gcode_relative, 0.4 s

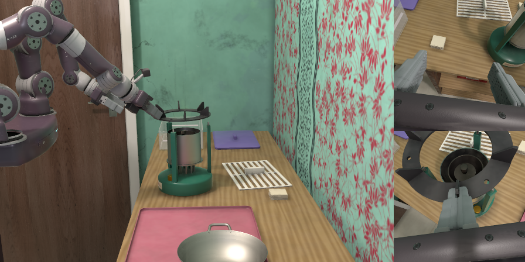R 499 54 289, 63 44 -64, 57 -82 0, 4. L 348 338 270, 82 1 -58, -2 -100 -5, 94. Base. Camera 540 -1498 602, 6 97 -24, 100 -7 -2

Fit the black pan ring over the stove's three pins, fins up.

T1 G91 G1 X2.5 Y-13.1 Z-19.7 A0.2 B-0.7 C0.1 S0.1
T2 G91 G1 X0.1 Y-0.3 Z0.1
